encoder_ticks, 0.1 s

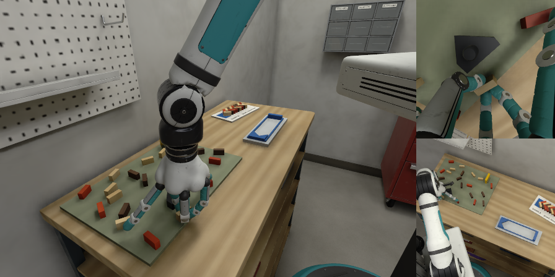R joints -87 55 93 -8 29 -120, 109 575 848, 7 5 -100, -84 -54 -8, 12, tips 0 -14 148, 111 -36 131, 8 11 147, -8 11 147, -111 -36 131. Torso joints 785. Base. Camera -266 585 1207, 88 -16 -45, -20 -98 -3
1061,2675,3101,1961,2384,687,12,0,-14,148,111,-36,131,8,11,147,-8,11,147,-111,-36,131,785,0,0,2048

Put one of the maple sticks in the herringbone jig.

1062,2672,3103,1961,2385,686,0,0,-8,144,107,-35,134,6,8,145,-6,8,145,-107,-35,134,785,0,0,2048
